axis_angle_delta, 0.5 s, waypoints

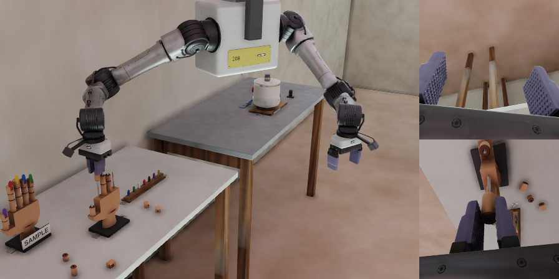R 201 -691 1022, 0 -1 -100, -87 -49 0, 17. L 576 53 1013, 0 0 -100, 0 -100 0, 94. Camera 1620 -1139 1719, -79 49 -38, 53 85 0

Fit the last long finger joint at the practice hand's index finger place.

right position: 0.0 0.0 -1.9; rotation: 0.96 -0.26 -0.06 0.1; gripper: 0.0
left position: 0.0 0.0 0.0; rotation: 0.01 0.06 1.00 0.1
